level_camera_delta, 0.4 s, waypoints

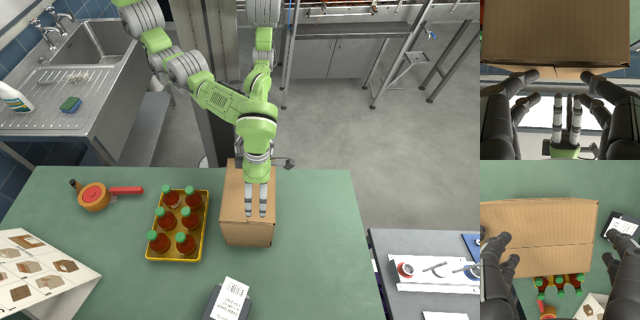R 17 608 323, 0 100 -10, -8 -9 -99, 125, tips 18 -72 146, 18 69 146, -18 70 146, -18 -69 147. L 12 638 448, -9 48 -87, 100 1 -9, 53, tips 18 34 146, 18 -35 147, -18 -35 147, -18 36 147. Base. Camera 897, -4 82 58, 100 5 0

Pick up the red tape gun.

R414456496485494497467t500516501i500481500m500480500r500519500 L497509493535500496508t500502501i500495500m500500500r500500500 B500500500
